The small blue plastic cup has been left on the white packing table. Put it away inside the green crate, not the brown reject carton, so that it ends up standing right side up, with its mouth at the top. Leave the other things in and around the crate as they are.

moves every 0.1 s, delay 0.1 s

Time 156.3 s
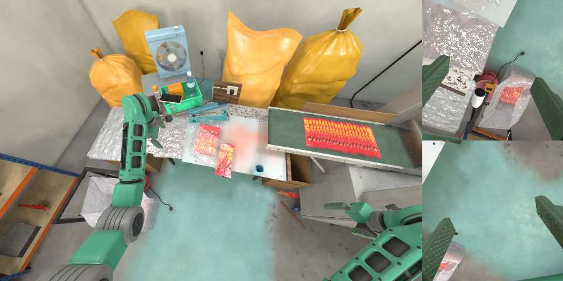C563 R622655237500600502566502425104e553619176 L434660330504600504501504400104e430620236

hold
R500502500 L500502500
R500506500e500506500 L500506500e500506500
R500512500e500512500 L500512500e500512500
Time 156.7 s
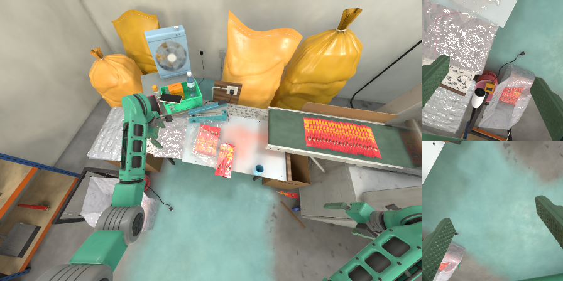C563 R622656237500600502566502425104e553619176 L434660330504600504501504400104e430621236

R500518500e500519500 L500518500e500519500
R500523500e500522500 L500523500e500522500
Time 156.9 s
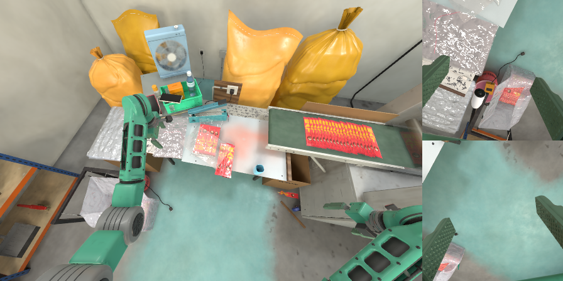C563 R622656237500600502566502425104e553620176 L434660330504600504501504400104e430622236

R500528500e499525499 L500528500e500524499
R500528500e499525499 L500528500e500524499
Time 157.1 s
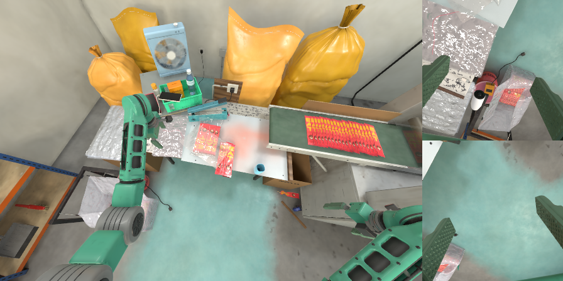C563 R622656237500600502566502425104e553620176 L434661330504600504501504400104e430622236

R500526500e500524500 L500526500e500524499
R500523500e500523500 L500523500e500524500
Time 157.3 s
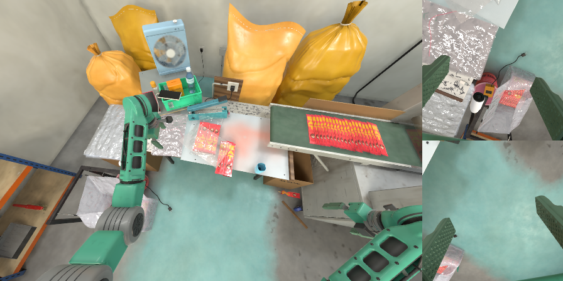C563 R622657237500600502566502425104e553620176 L434662330504600503501503400104e430622236

R500523500e500524500 L500522500e500524500
R500523500e500524500 L500523500e500524500
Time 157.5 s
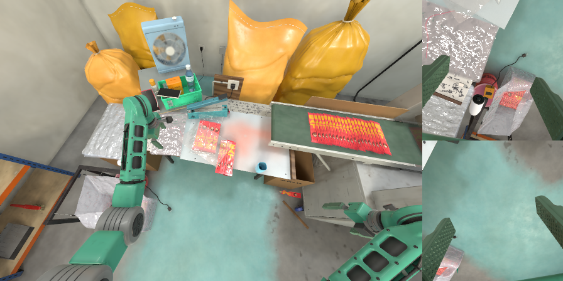C563 R622657237500600502566502425104e553620176 L434662330504600504501504400104e430622236

R500524500e500524500 L500524500e500524500
R500523500e500523500 L500524500e500523500
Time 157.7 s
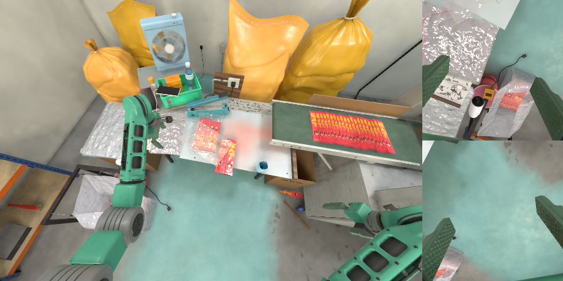C563 R622657237500600502566502425104e553619176 L434661330504600504501504400104e430621236

R500524500e500523500 L500523500e500523500
R500523500e500523500 L500523500e500523500
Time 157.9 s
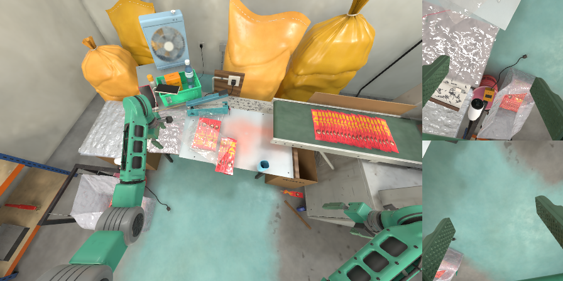C563 R622657237500600502566502425104e553620176 L434662330504600504501504400104e430622236

R500522500e500523500 L500522500e500523500
R500522500e500523500 L500522500e500523500
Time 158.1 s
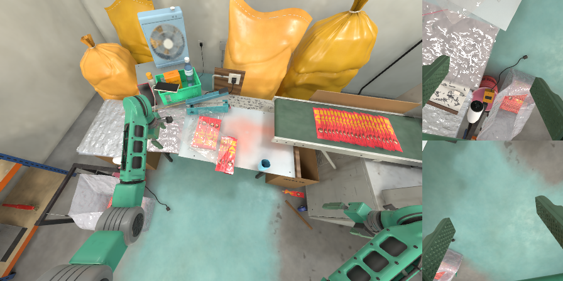C563 R622657237500600502566502425104e553619176 L434662330504600504501504400104e430621236

R500522500e500523500 L500522500e500523500
R500524500e500524500 L500524500e500524500
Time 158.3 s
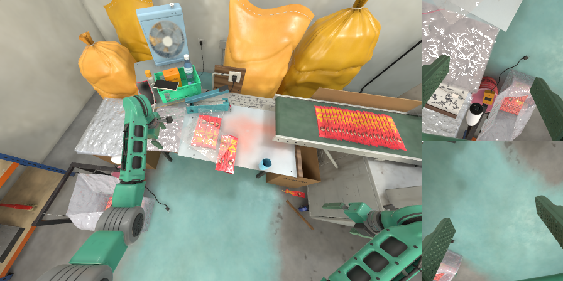C563 R622657237500600502566502425104e553620176 L434661330504600504501504400104e430622236

R500523500e500524500 L500523500e500523500
R500521500e500522500 L500520500e500522501
